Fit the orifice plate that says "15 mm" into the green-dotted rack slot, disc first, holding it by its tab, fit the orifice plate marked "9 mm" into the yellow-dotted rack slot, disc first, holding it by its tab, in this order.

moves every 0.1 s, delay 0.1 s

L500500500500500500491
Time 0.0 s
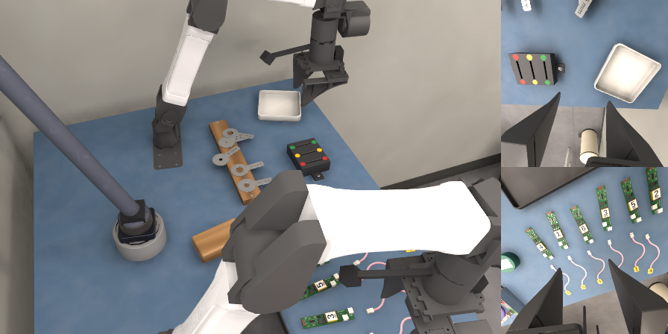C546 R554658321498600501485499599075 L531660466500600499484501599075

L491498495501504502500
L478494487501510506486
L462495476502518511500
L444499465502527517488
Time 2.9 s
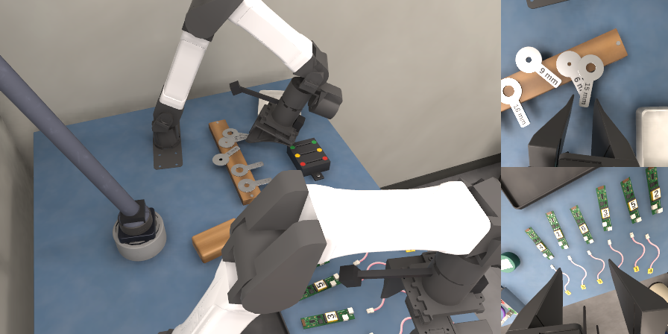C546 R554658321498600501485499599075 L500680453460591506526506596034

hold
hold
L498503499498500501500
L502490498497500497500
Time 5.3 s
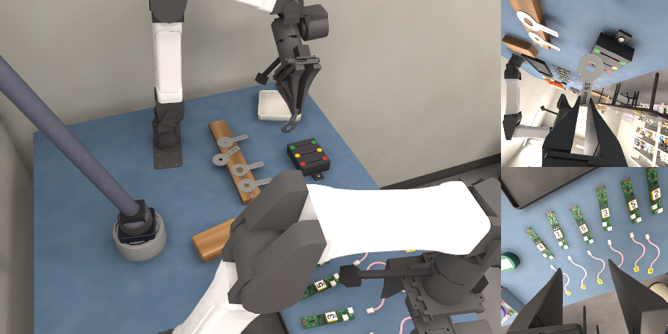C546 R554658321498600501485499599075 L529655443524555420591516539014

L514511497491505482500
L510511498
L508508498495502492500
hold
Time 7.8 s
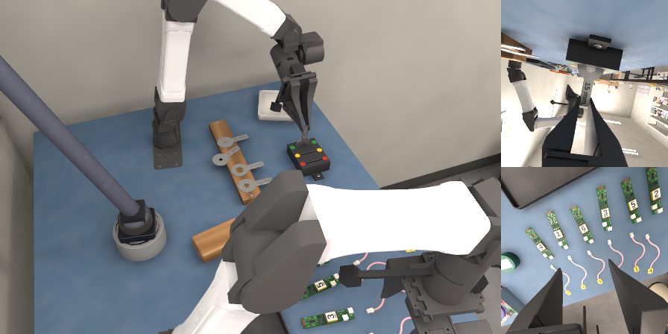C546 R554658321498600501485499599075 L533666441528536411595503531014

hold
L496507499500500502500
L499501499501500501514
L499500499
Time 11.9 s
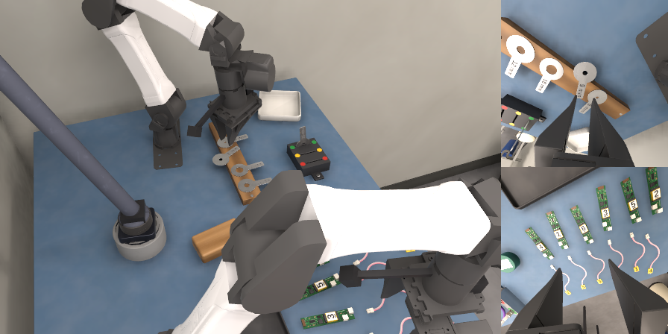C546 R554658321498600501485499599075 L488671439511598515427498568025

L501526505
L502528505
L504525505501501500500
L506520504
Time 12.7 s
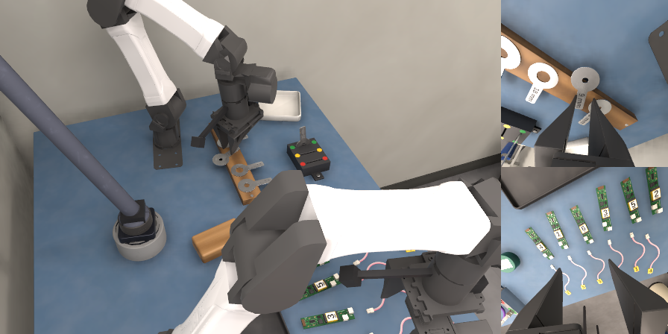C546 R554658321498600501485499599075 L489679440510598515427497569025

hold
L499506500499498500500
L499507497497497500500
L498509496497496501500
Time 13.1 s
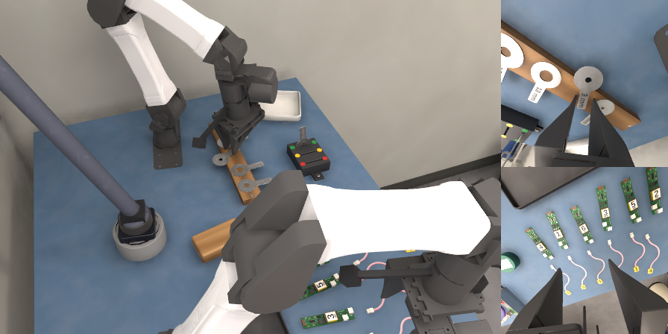C546 R554658321498600501485499599075 L490680440511598515427498569025

L497511497
hold
L498511497498497502500
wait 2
L498510498498497502475
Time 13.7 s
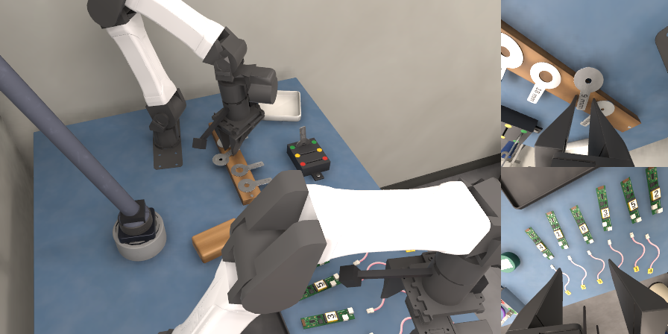C546 R554658321498600501485499599075 L489680439511598514427498568025

hold
L496510499
hold
L496508499499499502500
L498495500502503498500
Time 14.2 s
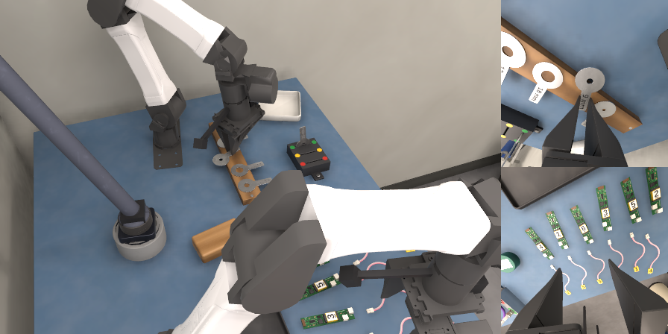C546 R554658321498600501485499599075 L490680439511598513426499568014

L499483500505509494500
L497481499509515490500
L496482499512521486500
L496485498515525482500
L497490499516526480500
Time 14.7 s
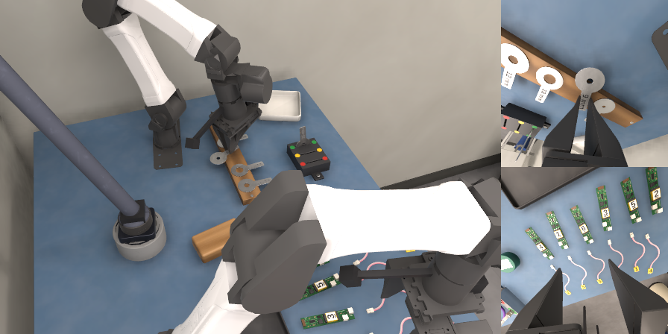C546 R554658321498600501485499599075 L489676437523596516437502577014

L497496500517525480500
L497501502516522481500
L501503502514519482500
L505503501511515483500
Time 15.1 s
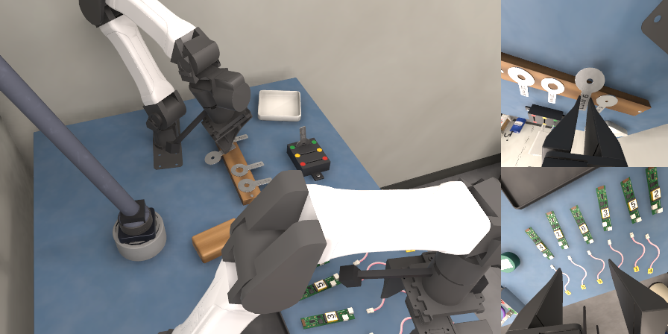C546 R554658321498600501485499599075 L487675435541589519456501590014

L507504501508512485500
L507505501506508488500
L507504501504505491500
L506503501
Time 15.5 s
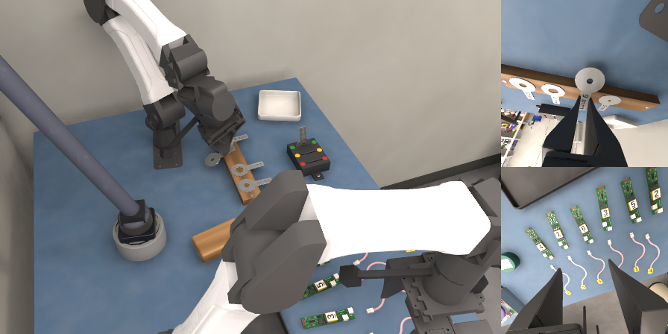C546 R554658321498600501485499599075 L487677435552583519465500594014

L505502501502502495500
hold
hold
L501507504502500499500
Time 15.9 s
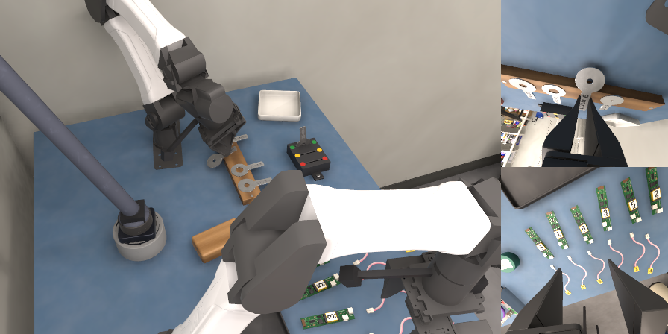C546 R554658321498600501485499599075 L488677435553582519466500594014

L501512506502499501500
L499515504501499503500
L498516502500499504513
L498513499
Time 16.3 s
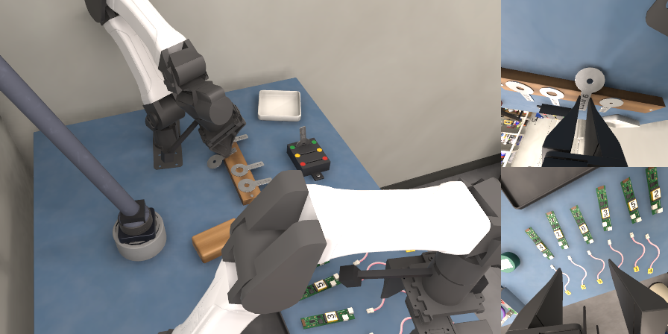C546 R554658321498600501485499599075 L488679436553583521465499594020

hold
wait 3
L498502499500501506507
L499495500502501511500
L501492499502500519500
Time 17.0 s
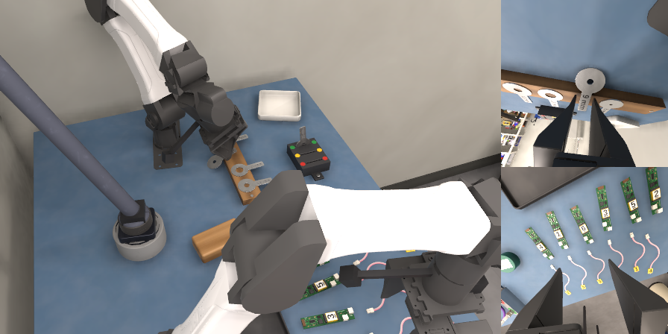C546 R554658321498600501485499599075 L488679437551583522465497594034

L502490498501500527500
L503490499499501534500
L502491499496502539500
L500493500491503541500
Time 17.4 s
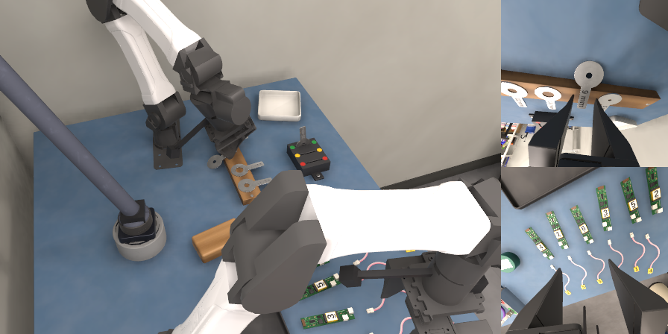C546 R554658321498600501485499599075 L490677437531592526463487592034

L498494500487503543500
L497494499482502541500
L497493498479501539500
L497492496477500535500
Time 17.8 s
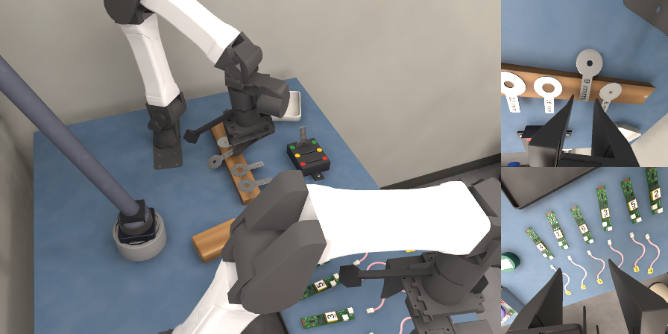C546 R554658321498600501485499599075 L492676438502598520466482592034

L496492495476499530500
L496492494477499525500
L496493494478498520500
L500495494481498514500
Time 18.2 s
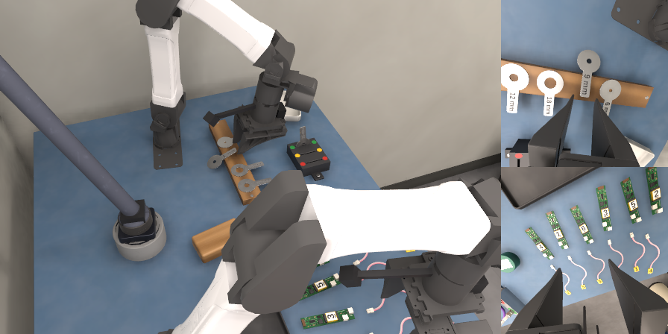C546 R554658321498600501485499599075 L493676438474597502467489594034

L505498494484499508500
L507499494
hold
hold
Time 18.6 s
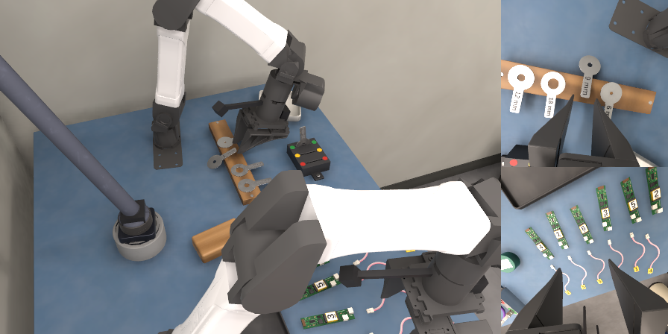C546 R554658321498600501485499599075 L493676438467594492466496594034

L504499497496500500500
L504499498
L502500499
L492502500499500505500
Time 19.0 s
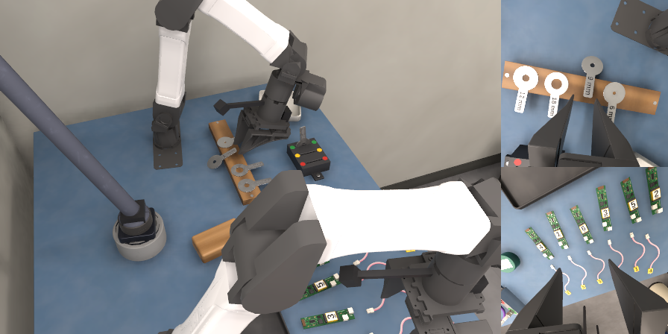C546 R554658321498600501485499599075 L493676437467594490466499594034

L483504501500500508500
L482509500500501508500
L484513497499502506500
L487514497
L493513496499502503500
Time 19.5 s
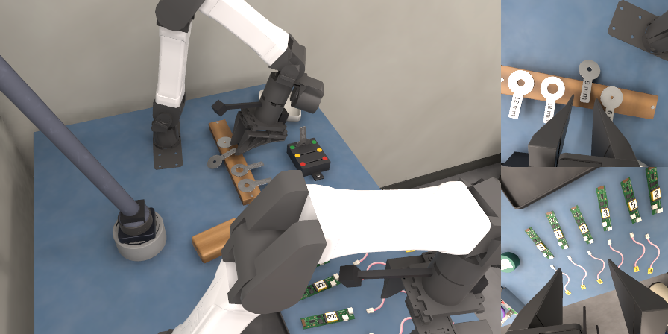C546 R554658321498600501485499599075 L489677437462592490467496594034

L498511496
hold
hold
hold
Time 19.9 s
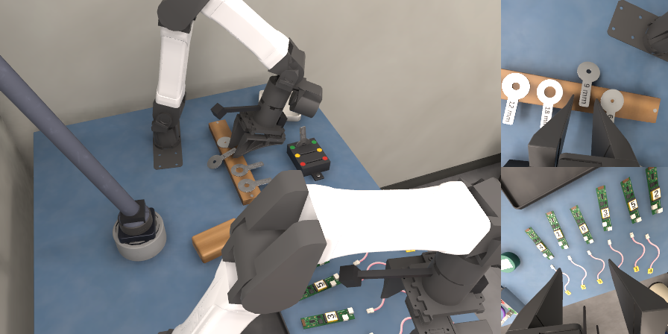C546 R554658321498600501485499599075 L490679437463592491468497595034

L497505498499501501466
hold
hold
L497504498
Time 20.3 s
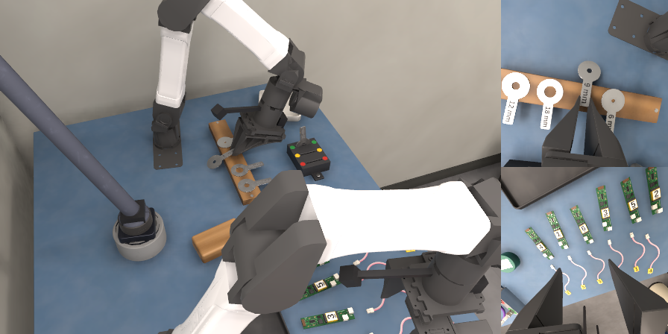C546 R554658321498600501485499599075 L490679437463593491468497595014

L498501497
L501487496497502499500
L505470495495504495500
L512459494489510490500
L521451494483516484500
L532454493477523476500
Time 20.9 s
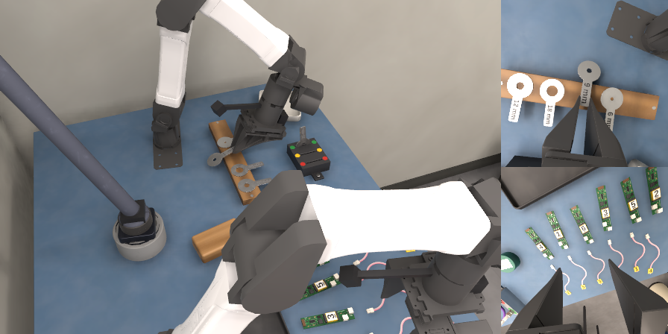C546 R554658321498600501485499599075 L492674436467594488471502596014

L537462493474530472500
L538471493473535470500
L539475494474538468500
L543477494475540465500
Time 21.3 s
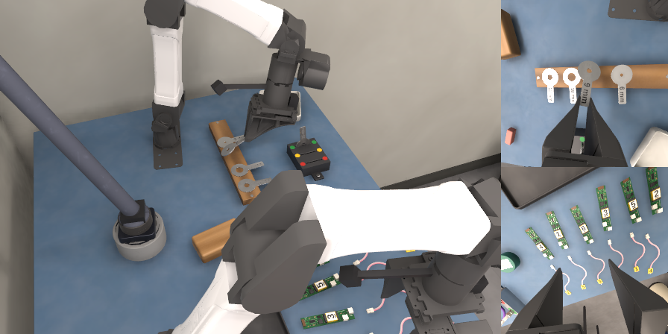C546 R554658321498600501485499599075 L501665435484595473501527596014

L546476494476541462500
L549475494478541460500
L551474495480541459500
L552473495482541457500
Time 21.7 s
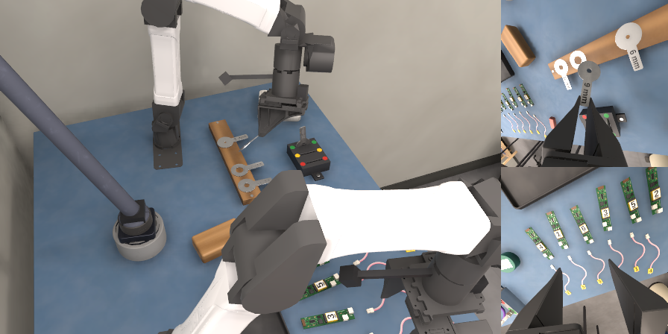C546 R554658321498600501485499599075 L510662434497592461534538586014

L554472496484541456500
L554471496486540454500
L555471497488539454500
L553478498489536457500
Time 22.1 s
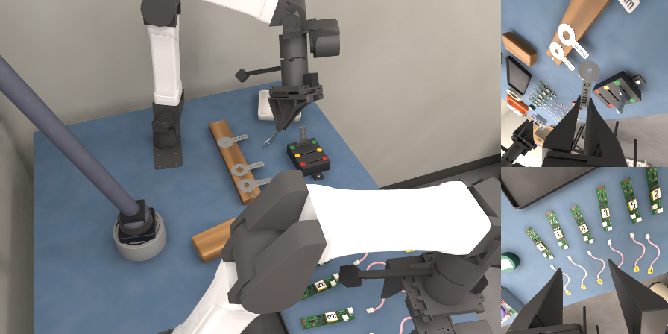C546 R554658321498600501485499599075 L521657433510585448569532566014

L550485500491533461500
L543494502492529467500
L534503503493524474500
L527510503495519480500
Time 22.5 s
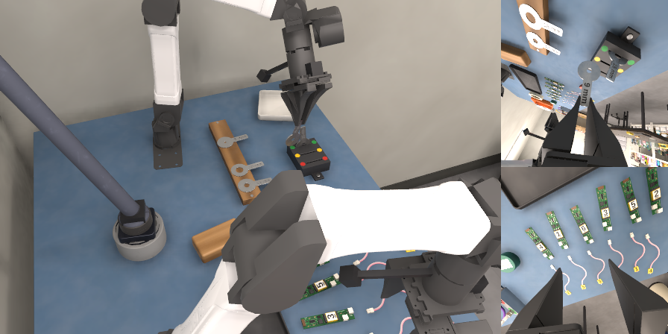C546 R554658321498600501485499599075 L531655434519577439589513545014

L521514503
L515512502497509490500
hold
L505509500
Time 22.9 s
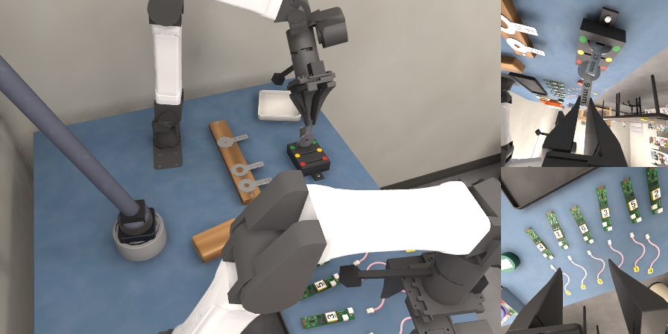C546 R554658321498600501485499599075 L535657435521574436594504535014

hold
L502507499
L501507498499499499500
L500510496501497499500
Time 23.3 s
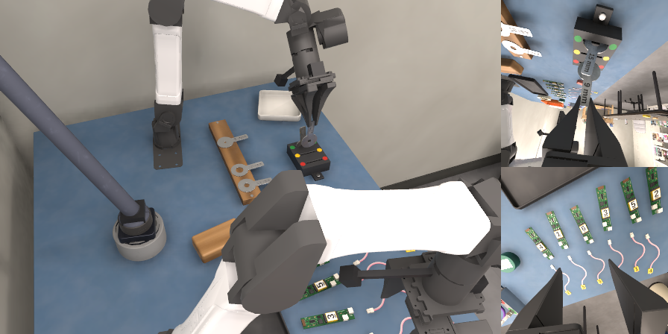C546 R554658321498600501485499599075 L536658435522573435594502534014

L500520496501496501500
L500527496501496503500
L502526497
L503523497501498502500
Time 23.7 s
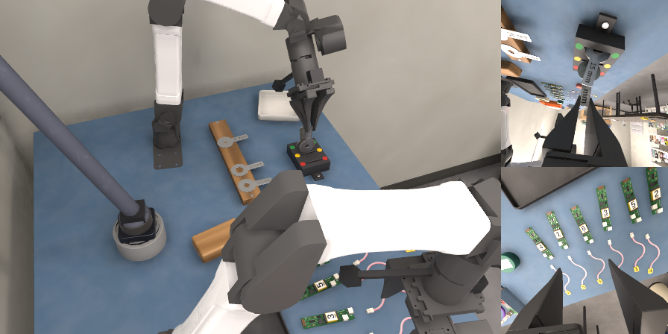C546 R554658321498600501485499599075 L536661434523573435593503537014

L502522496502499502500
L500520496
hold
hold
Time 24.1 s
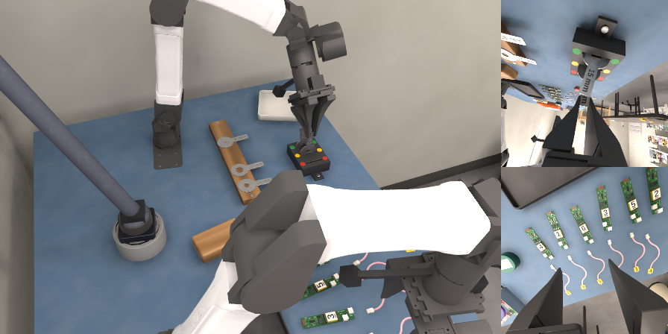C546 R554658321498600501485499599075 L536665433522574436593504537014

hold
L500514500499501500500
L499517502498502499500
L499520503497502499500
L499520503497503499500
hold
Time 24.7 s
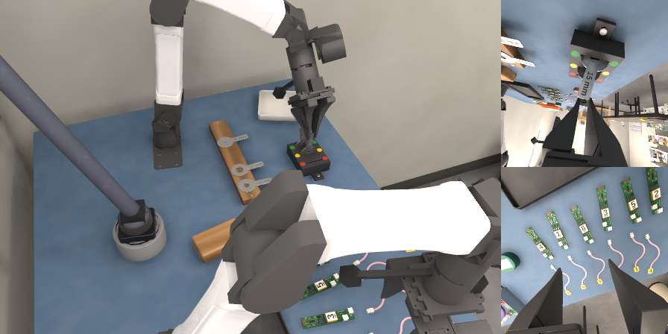C546 R554658321498600501485499599075 L536666434523573436593502537014

hold
hold
hold
L499508499500501500500
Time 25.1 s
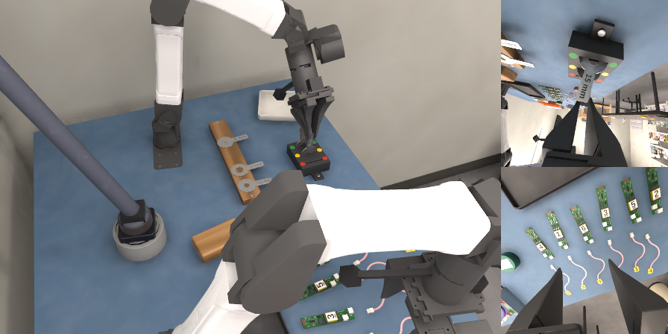C546 R554658321498600501485499599075 L536666434523572434593503536014

L500502499500500500514
L501500499
hold
hold
L500498501
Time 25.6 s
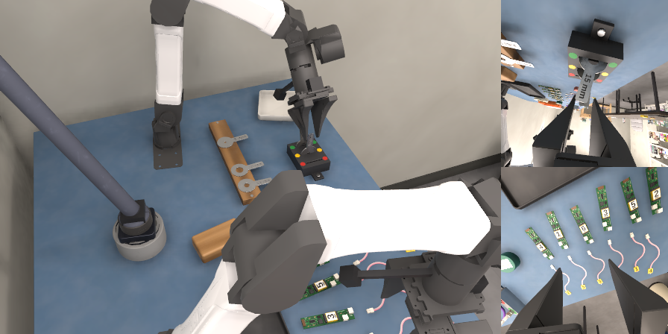C546 R554658321498600501485499599075 L536666434523572434593502536028

L500485504500500498500
L499470509499500497500
L494455514499500496500
L489442520499500495506
L482436523
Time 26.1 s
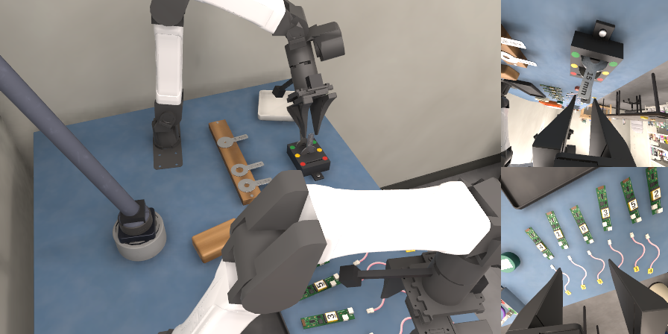C546 R554658321498600501485499599075 L536659438525572435593501537034

L474440522499501496508
L469450518
L468461513
L474473507498503502500
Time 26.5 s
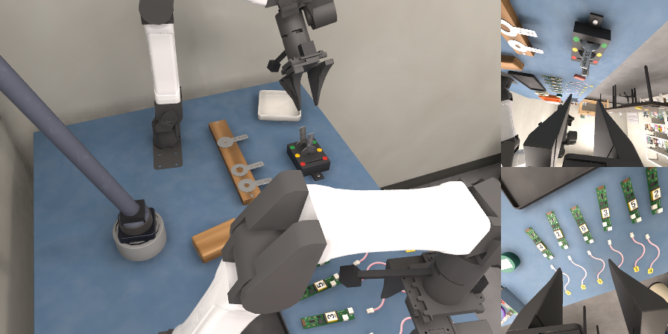C546 R554658321498600501485499599075 L531647444528571436593498538040

L481480503
hold
hold
hold
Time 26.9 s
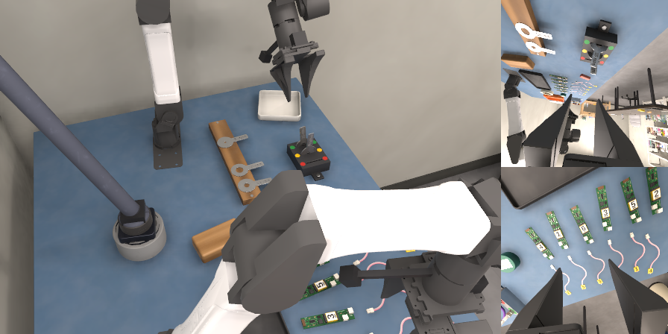C546 R554658321498600501485499599075 L527646445524572435593501536040

hold
hold
hold
hold
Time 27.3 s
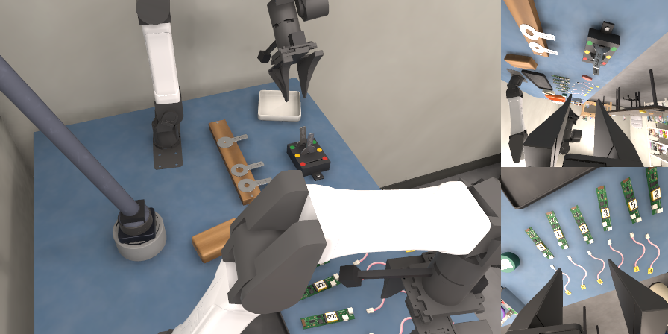C546 R554658321498600501485499599075 L527646444523572435593502536040

hold
hold
hold
hold
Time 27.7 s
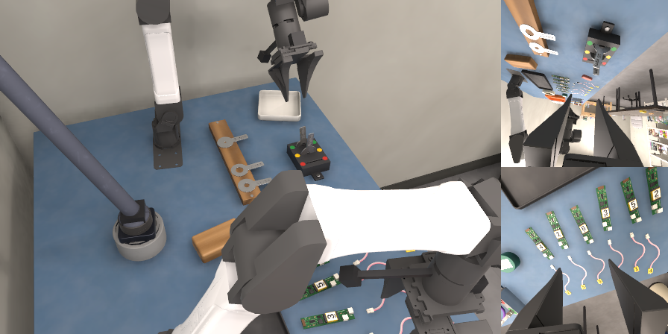C546 R554658321498600501485499599075 L527646444523572435593502536040

hold
hold
hold
hold
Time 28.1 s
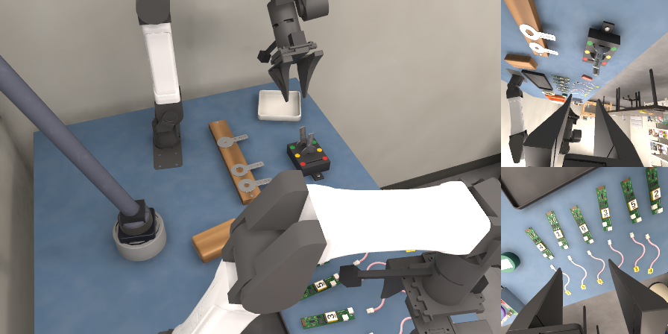C546 R554658321498600501485499599075 L527646444523572435593502536040

done
